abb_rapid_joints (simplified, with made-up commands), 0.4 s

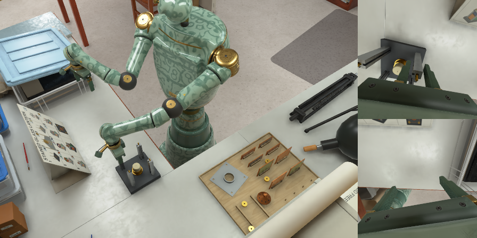R joints 63 -22 59 110 47 155 39, 408 -398 1041, 0 0 -100, 0 -100 0, 110. L joints 76 -8 -81 30 -139 96 -6, 574 14 915, 0 0 -100, -27 -96 0, 34. Torso joints 399. Base. Camera 958 755 2142, -48 -42 -77, -64 77 -2
T_ROB_R: MoveAbsJ [63.0,-21.7,58.5,109.8,47.4,154.9,39.5], v10, fine, tool0;
T_ROB_R: g_MoveTo 110.0;
T_ROB_L: MoveAbsJ [75.5,-8.3,-80.9,30.2,-138.5,95.7,-5.9], v10, fine, tool0;
T_ROB_L: g_MoveTo 33.7;
Set_torso [398.8];
Set_base [0.0,0.0,0.0];

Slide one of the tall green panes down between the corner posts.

T_ROB_R: MoveAbsJ [63.1,-21.8,58.5,109.8,47.4,154.9,39.5], v10, fine, tool0;
T_ROB_L: MoveAbsJ [76.4,-7.2,-81.2,32.6,-138.5,97.2,-5.2], v30, fine, tool0;
